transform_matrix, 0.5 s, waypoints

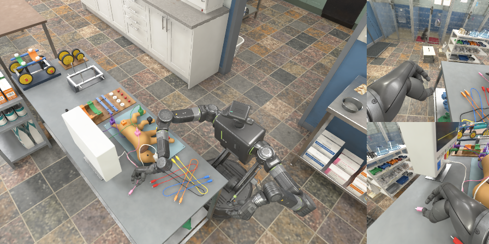R 726 -191 72, 68 14 -72, 21 -98 0, 4, tips 16 33 123, 16 61 124, 6 43 73, -10 40 65, -21 39 59. L 501 302 251, 23 -62 -75, -94 -34 -1, 9, tips 15 -30 124, 15 -64 125, 6 -43 74, -10 -40 66, -22 -39 60. Base. Camera 1024 460 1446, -46 -45 -76, -74 67 5
right matrix: 0.707 0.206 0.676 0.726 0.149 -0.979 0.142 -0.191 0.691 0.001 -0.723 0.072; gripper: 0.004; thumb: 0.016 0.033 0.123; index: 0.016 0.061 0.124; middle: 0.006 0.043 0.073; ring: -0.010 0.040 0.065; little: -0.021 0.039 0.059
left matrix: 0.248 -0.940 0.232 0.501 -0.703 -0.340 -0.625 0.302 0.667 -0.008 -0.745 0.251; gripper: 0.009; thumb: 0.015 -0.030 0.124; index: 0.015 -0.064 0.125; middle: 0.006 -0.043 0.074; ring: -0.010 -0.040 0.066; little: -0.022 -0.039 0.060
base: 0.000 0.000 0.000

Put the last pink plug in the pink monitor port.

right matrix: 0.692 0.284 0.663 0.732 0.205 -0.959 0.197 -0.192 0.692 -0.001 -0.722 0.047; gripper: 0.010; thumb: 0.015 0.029 0.124; index: 0.015 0.065 0.125; middle: 0.006 0.043 0.074; ring: -0.010 0.040 0.066; little: -0.021 0.039 0.060
left matrix: 0.249 -0.940 0.231 0.502 -0.704 -0.340 -0.624 0.302 0.665 -0.008 -0.747 0.251; gripper: 0.010; thumb: 0.015 -0.029 0.125; index: 0.015 -0.065 0.125; middle: 0.006 -0.043 0.075; little: -0.021 -0.039 0.060
